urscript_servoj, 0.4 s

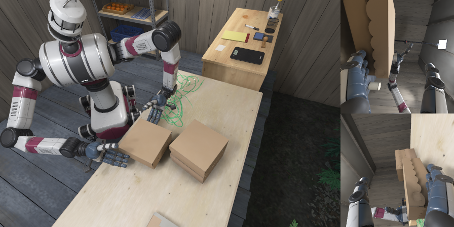R joints 81 27 111 99 48 6 12, 702 106 126, 46 89 1, -3 3 -100, 126, tips 0 -75 145, 23 74 147, 0 74 147, -23 76 146. L joints 158 29 -28 133 95 -95 -9, 546 264 127, 71 -71 -2, 2 -1 100, 126, tips 0 76 145, 23 -76 146, 0 -76 146, -23 -76 146. Torso joints 61. Camera 1114 235 806, -62 16 -76, 30 95 -5
servoj([1.4201, 0.4759, 1.9453, 1.7314, 0.8428, 0.1059, 0.2121]) # right
rq_move(0) # right
set_thumb([0.000, -0.075, 0.145]) # right
set_index([0.023, 0.074, 0.147]) # right
set_middle([0.000, 0.074, 0.147]) # right
set_ring([-0.023, 0.076, 0.146]) # right
servoj([2.7551, 0.5110, -0.4839, 2.3231, 1.6614, -1.6502, -0.1536]) # left
rq_move(0) # left
set_thumb([0.000, 0.076, 0.145]) # left
set_index([0.023, -0.076, 0.146]) # left
set_middle([0.000, -0.076, 0.146]) # left
set_ring([-0.023, -0.076, 0.146]) # left
set_torso([0.061])

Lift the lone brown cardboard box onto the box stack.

servoj([1.4294, 0.4706, 1.9881, 1.7696, 0.8519, 0.1610, 0.2384]) # right
set_ring([-0.023, 0.072, 0.148]) # right
servoj([2.8074, 0.4552, -0.5190, 2.3519, 1.6731, -1.6975, -0.1165]) # left
set_thumb([0.000, 0.075, 0.145]) # left
set_index([0.023, -0.072, 0.147]) # left
set_middle([0.000, -0.072, 0.147]) # left
set_ring([-0.023, -0.073, 0.147]) # left
set_torso([0.060])
